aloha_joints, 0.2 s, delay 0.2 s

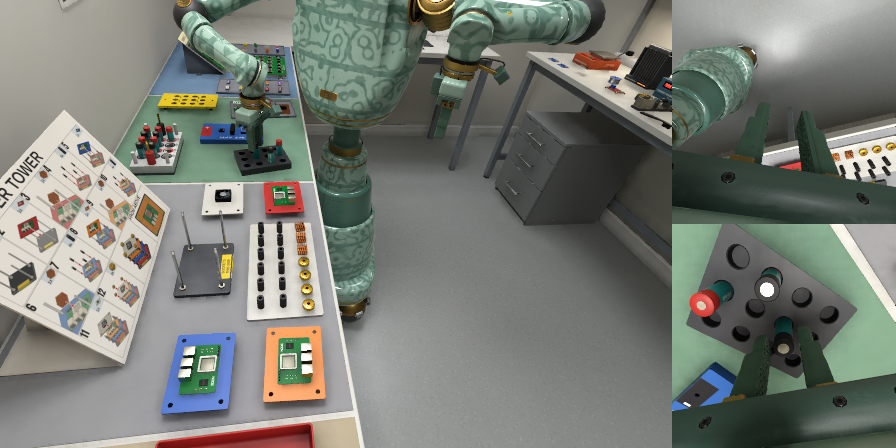R joints 70 33 -99 111 -144 93 -45, 353 -114 927, 0 0 -100, 98 18 0, 28. L joints 40 95 -37 133 127 -106 -6, 292 391 1125, 0 -1 -100, 98 19 0, 28. Torso joints 441. Base. Camera 1085 573 1488, -67 -35 -65, -53 84 9
[0.696, 1.658, -0.640, 2.317, 2.215, -1.845, -0.100, 0.25, 1.223, 0.571, -1.731, 1.940, -2.516, 1.627, -0.792, 0.25, 0.441, 0.000, 0.000, 0.000]

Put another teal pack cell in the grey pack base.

[0.696, 1.658, -0.640, 2.317, 2.215, -1.846, -0.100, 0.25, 1.215, 0.570, -1.735, 1.934, -2.521, 1.619, -0.790, 0.08, 0.441, 0.000, 0.000, 0.000]
